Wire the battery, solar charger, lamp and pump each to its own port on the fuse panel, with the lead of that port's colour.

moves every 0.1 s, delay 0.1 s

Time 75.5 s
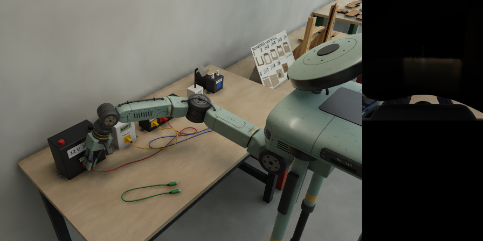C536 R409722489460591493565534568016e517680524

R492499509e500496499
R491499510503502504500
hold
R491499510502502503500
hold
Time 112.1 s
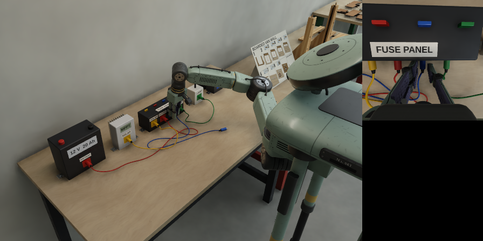C536 R493722576490598515569496572026e587680561

hold
R501498499
R502495498
R506491495
R511487491
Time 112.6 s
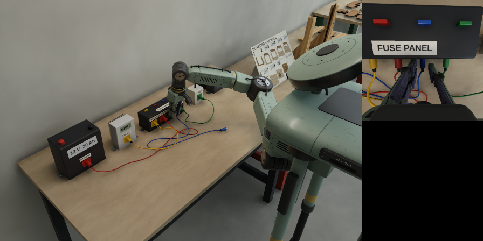C536 R493720576490598515569496572027e587680561

R518484488499504500500e515490498
R524483486499509500500e521489497
R528485485499516502500e527490496
R530489485500524505500e532492495
R533493485501532510500e540495493
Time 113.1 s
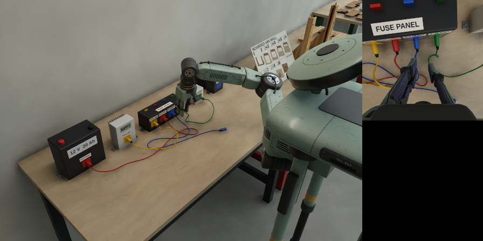C536 R507712568489598517584499554027e601674559

R533496485502536514500e547497490
R533498485501538516500
R533500487498538515500
R533502489493539510500
R533503490489540505500e522494489
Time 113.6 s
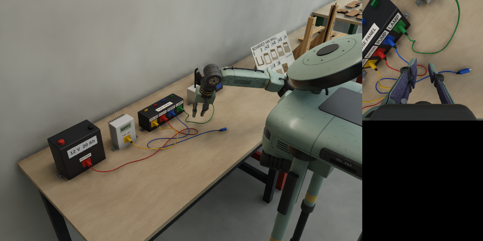C536 R523711561480594528598522496027e620675555

R531504491487541498500e511485491
R530506493486542492500e500481494
R528508494487541489500e496480495
R528511495491539489500
R525513496496533490500
